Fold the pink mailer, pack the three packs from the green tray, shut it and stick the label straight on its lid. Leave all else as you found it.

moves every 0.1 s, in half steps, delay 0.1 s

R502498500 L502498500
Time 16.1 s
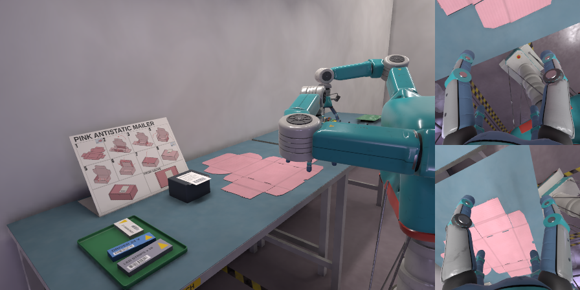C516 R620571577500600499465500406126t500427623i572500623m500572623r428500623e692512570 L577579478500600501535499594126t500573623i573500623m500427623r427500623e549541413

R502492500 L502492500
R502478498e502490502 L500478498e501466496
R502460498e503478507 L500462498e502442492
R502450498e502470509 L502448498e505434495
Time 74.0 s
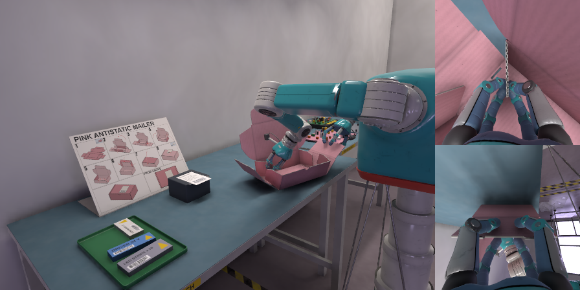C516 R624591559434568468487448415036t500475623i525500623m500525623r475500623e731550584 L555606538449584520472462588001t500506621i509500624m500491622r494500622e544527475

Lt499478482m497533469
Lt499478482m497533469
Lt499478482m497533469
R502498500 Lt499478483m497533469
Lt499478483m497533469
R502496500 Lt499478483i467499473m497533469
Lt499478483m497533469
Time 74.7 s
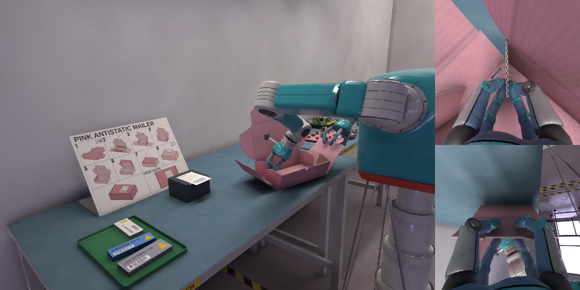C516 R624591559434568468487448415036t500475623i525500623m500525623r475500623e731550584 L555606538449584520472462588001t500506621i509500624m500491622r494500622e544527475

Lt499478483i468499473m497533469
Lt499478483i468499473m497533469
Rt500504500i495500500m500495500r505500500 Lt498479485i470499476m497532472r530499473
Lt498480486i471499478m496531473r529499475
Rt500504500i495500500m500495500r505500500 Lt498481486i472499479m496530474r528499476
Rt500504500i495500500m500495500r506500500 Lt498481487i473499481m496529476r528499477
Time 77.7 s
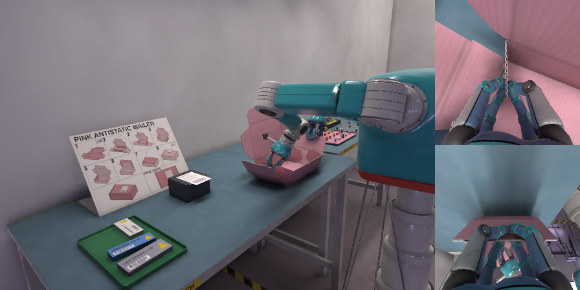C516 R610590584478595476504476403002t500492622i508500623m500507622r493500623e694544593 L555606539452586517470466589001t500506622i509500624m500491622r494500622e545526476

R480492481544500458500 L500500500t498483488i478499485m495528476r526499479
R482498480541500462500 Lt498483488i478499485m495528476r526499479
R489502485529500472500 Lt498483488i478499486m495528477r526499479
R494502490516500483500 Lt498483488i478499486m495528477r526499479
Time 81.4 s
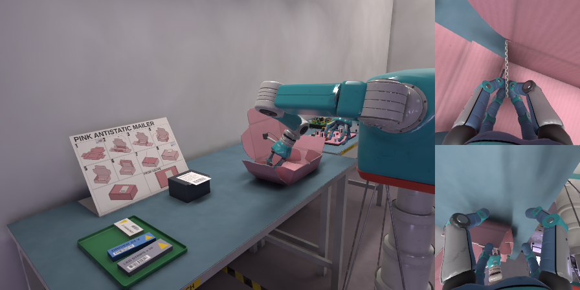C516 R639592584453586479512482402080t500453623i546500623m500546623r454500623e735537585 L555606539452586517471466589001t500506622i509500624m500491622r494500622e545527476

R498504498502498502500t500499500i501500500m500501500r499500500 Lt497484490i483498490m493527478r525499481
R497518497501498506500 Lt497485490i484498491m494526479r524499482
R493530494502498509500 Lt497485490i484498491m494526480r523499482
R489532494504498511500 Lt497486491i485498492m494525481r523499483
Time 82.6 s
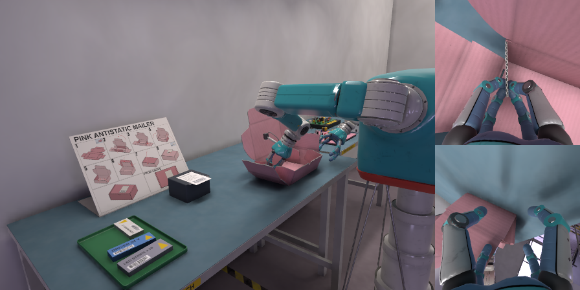C516 R619603565427561471528488405090t500448623i551500623m500551623r449500623e730558581 L555606539449584520472462588001t500506622i509500624m500491622r494500622e545527476

R497498497500498502500 L505512495510500512500t497487492i486498493m494524483r521499485
R500498500r498500499 L505512495508500510500t497487492i486498493m494523483r521499485
L503508497507500506500t497487492i486498493m494523483r521499485
L502506498t497487492i486498492m494523483r521499485
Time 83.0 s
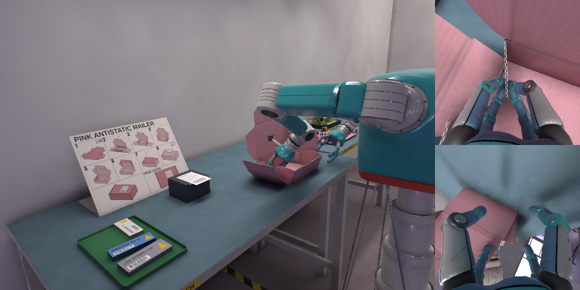C516 R619603565427561470529488405090t500448623i551500623m500551623r448500623e730559581 L556608538443579524475455586001t500506622i510500624m500491622r494500622e546528477

Lt497487492i486498492m494523483r521499485
Rr498500500 Lt497487492i486498492m494523483r521499485
Lt497487492i486498492m494523483r521499485
Lt497487492i486498493m494523483r521499485
Lt497487492i486498493m494523483r521499485
R498498500 Lt497487492i486498493m494523483r521499485
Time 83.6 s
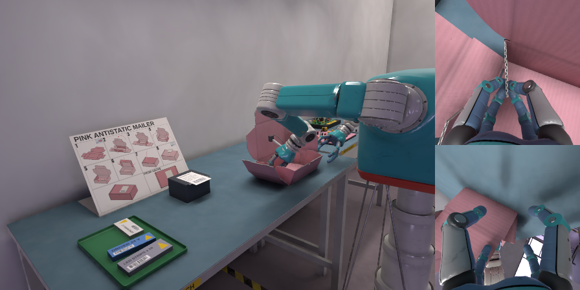C516 R619603565427561470529488405090t500448623i551500623m500551623r448500623e730559581 L556608538443579524475455586001t500506622i510500624m500491622r494500622e547528477

Lt497487492i486498492m494523483r521499485
Rr498500501 Lt497487492i486498492m494523483r521499485
Lt497487492i486498492m494523483r521499485
Lt497487492i486498492m494523483r521499485
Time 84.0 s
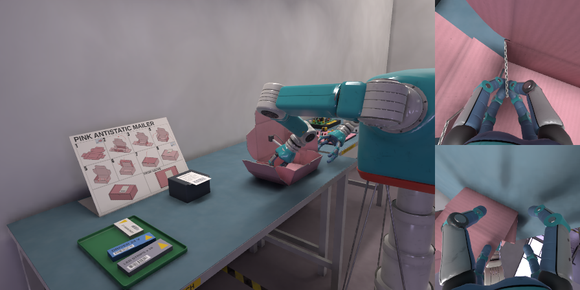C516 R618603565427561470529488405090t500448623i551500623m500551623r448500623e730559581 L556608538443579524475455586001t500506622i509500624m500491622r494500622e547528477

R497498497502500502500t500502500i499500500m500499500r501500500 L500504498t498487492i486498493m494523484r521499486
R481500485507500508500t500501500i500500499m500500499r499500500 L500506498t498488492i487498493m494522484r520499486
R467502474510498512500t500503500i498500500m500498500r501500500 L500508498t498488493i488498494m494521485r519499487
R470500477504496511500t500504500i494500500m500494500r505500500 Lt498489493i488498494m494520486r519499487
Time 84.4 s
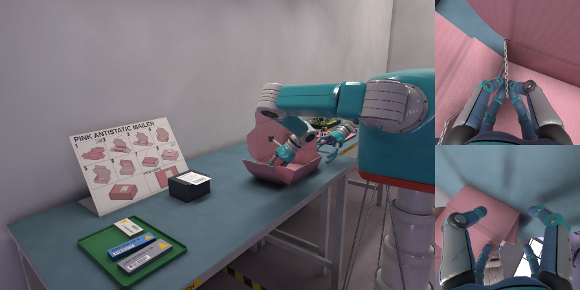C516 R615603563423558472530494405088t500449623i551500623m500550623r451500623e728562581 L556608538443579524475455586001t500506622i510500624m500491622r493500622e547529477

R479498485498496508500t500509500i487500500m500487500r511500500 Lt498489493i489498494m495520486r518499487
R478498489503500503500t500513499i481500498m500481498r517500498 Lt498489494i489498495m495519487r518499488
R474498490508502500500i486500498m500486498r513500498 Lt498489494i489498494m495519487r518499488
R471498494510504500500t500499500i504500500m500504500r497500500 Lt498489494i489498495m495519487r518499489
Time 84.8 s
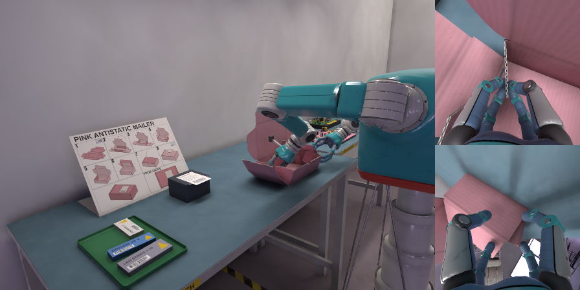C516 R609602560421555474530498405059t500462622i534500622m500534622r464500621e724566580 L556608538443578524475455586001t500506622i510500624m500491622r493500622e547529477

R470500495510504500500t500497501i507500501m500507501r495500502 Lt498489494i489498495m495519487r517499489
R475502494511506498500m500509502r493500503 Lt498489493i489498494m495519487r517499488
R481504494512510492500i500500501m500501500r499500501 Lt498489493i489498494m495519487r517499488
R487506493515516481500t500505499i493500499m500492499r508500499 Lt498489493i489498494m495519487r517499488
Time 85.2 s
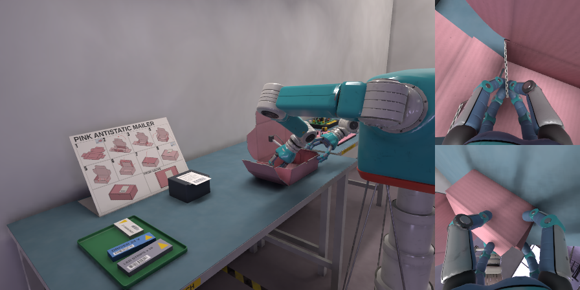C516 R605602559420558481526505404072t500459623i541500623m500544623r456500623e720571579 L556608538443578524475455586001t500506622i510500624m500491622r493500622e547529477

R493506492515522469500t500507499i489500498m500487498r513500498 Lt498489494i489498495m495519488r517499489
R497506493512526456500 Lt498489494i489498495m495519487r517499489
R497508495509528442500r510500499 Lt498489494i489498495m495519487r517499489
R495508497503526429500 Lt498489494i489498495m495519488r517499489
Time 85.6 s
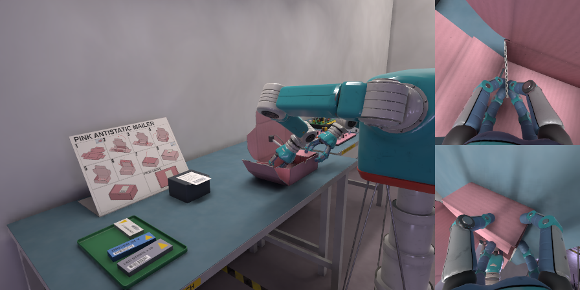C516 R605604558446584501510507401056t500465622i533500622m500535622r464500622e705573580 L556608538443578524475455586001t500506622i510500624m500491622r493500622e547529477

R495506497502524418500i497500500 Lt498489494i489498495m495519488r517499489
R497512497505520423500 Lt498489493i489498494m495519487r517499489
R497520497510512437500m500497500r503500500 Lt498489493i489498494m495519487r517499489
R498526500514508454500e418468492 Lt498489493i489498494m495519487r517499489
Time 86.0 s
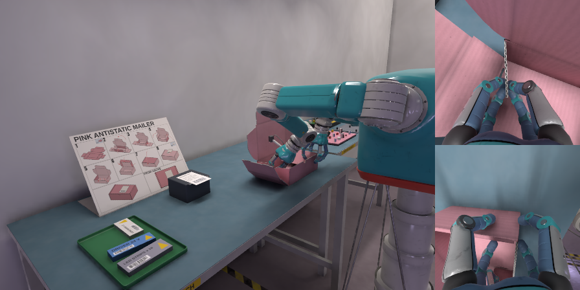C516 R605608557493599510502510401054t500465622i531500622m500532622r466500622e676567581 L556608538443579524475455586001t500506622i510500624m500491622r493500622e547529477

R500526502515506469500e443466498 Lt498489493i489498494m495519487r517499489
R501516504510504484500e469480499 Lt498489494i489498495m495519487r517498489
Lt498489494i489498495m495519487r517498489
Rt500501500i498500500m500497500r503500500 Lt498489494i489498495m495519488r517498489
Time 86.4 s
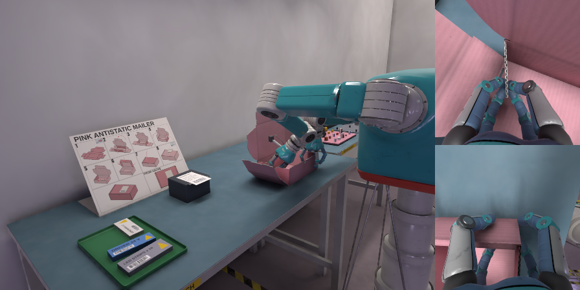C516 R605611558503599516502516401054t500465622i530500622m500533622r467500622e669562581 L556608538443579524475455586001t500506622i510500624m500491622r493500622e547529477

Rt500502499i497500499m500496499r505500499 Lt498489493i489498494m495519487r517498489
Rt500503499i496500499m500494499r506500499 Lt498487491i484498491m495523483r524499482
R502500498t500509498i490500497m500487497r513500497 L498508500t498479484i472499480m496532471r533499470
R505500497497500503500t500509499i489500497m500487497r514500497e507494506 L498512500t498476480i468499475m496535465r536499464
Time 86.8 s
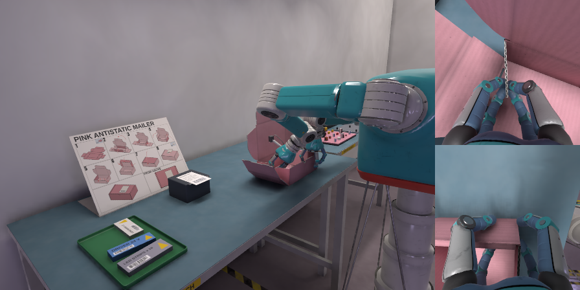C516 R605611557503599516502516401045t500470621i526500621m500528621r471500621e669563581 L556608538443579524475455586001t500506621i509500624m500492622r494500622e547529477

R506498499492500507500t500509498i488500497m500487496r515500496e518492512 L498512498t498476480i468499475m496535466r535499466
R506496501490500508500t500511498i488500497m500488497r512500497 Lt498476481i469499476m496535466r534499468
R506496501490498510500t500512497i489500497m500488497r512500496 Lt498476481i469499476m496535466r534499468
R508496502487498512500i489500497m500489497r515500495 Lt498476481i469499476m496535466r534499468
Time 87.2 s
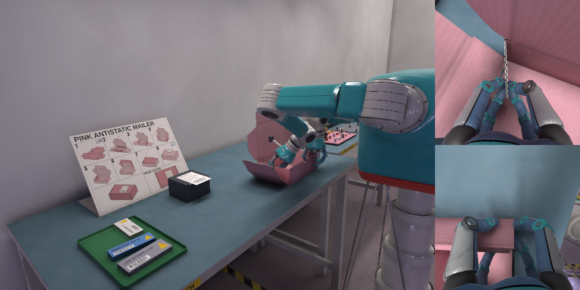C516 R607611557496600508502508400032t500475622i519500620m500520620r475500621e674562583 L556608538443578524475455586000t500505621i509500624m500492622r494500622e547529477

R510496502485498513500t500511496i490500496m500490496r517500493 Lt498476481i469499476m496535466r534499468
R510496502484498515500t500511496i491499496m500491496r519499492 Lt498476481i469499476m496535466r534499468
R510496502484500515500t500511495i491499496m500492496r521499490 Lt498476481i469499476m496535466r534499468
R510498502487500512500t500511495i492499496m499493497r522499489 Lt498476481i469499476m496535466r534499468
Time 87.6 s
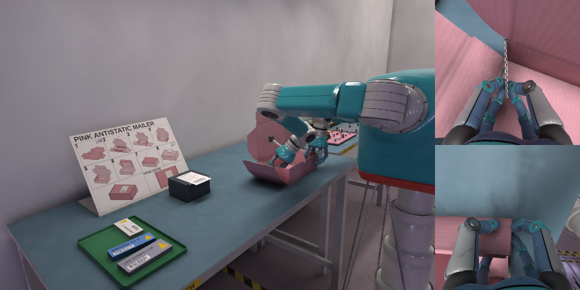C516 R608610557485599496503497400024t500478621i514500618m500515618r475500622e683564585 L556608538443579524475455586000t500505621i509500624m500492622r494500622e547529477

R507498504490500508500t500511494i492499496m499493497r523499488 Lt498476481i469499477m496535466r534499468
R505498503492500507500t500512494i492498496m499494497r525498487 Lt498476481i470499477m496535466r534499468
R506500501i492498495m498493496r526498485 Lt497476481i470499477m495535466r534499468
R504502501t500512494i491498495m498492496r527498485 Lt497476481i470499477m495535466r534499468
